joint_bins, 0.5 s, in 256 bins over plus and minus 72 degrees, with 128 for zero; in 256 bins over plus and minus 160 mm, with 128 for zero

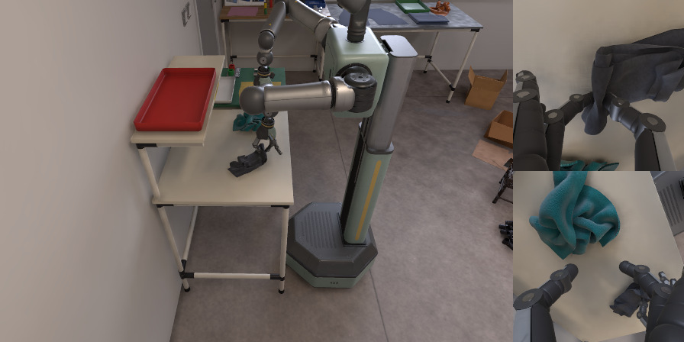R joints 114 51 -119 133 -71 -1 19, 413 -232 176, 9 0 -100, -86 50 -8, 52, tips 0 -36 145, 23 102 130, 0 34 147, -23 101 131. L joints 89 7 -114 112 -70 -18 31, 401 1 48, 15 0 -99, 94 30 14, 3, tips 0 12 143, 23 -84 143, 0 -8 146, -23 -78 145. Torso joints 768. Base. Camera 366 1243 1039, 4 -74 -67, -100 -3 -2

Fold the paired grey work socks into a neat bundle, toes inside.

128 128 128 128 128 128 128 106 128 128 128 128 128 128 128 128 128 128 128 128 131 131 131 129 127 133 125 0 128 128 128 128 128 128 128 128 128 128 128 128 128 128 128 128
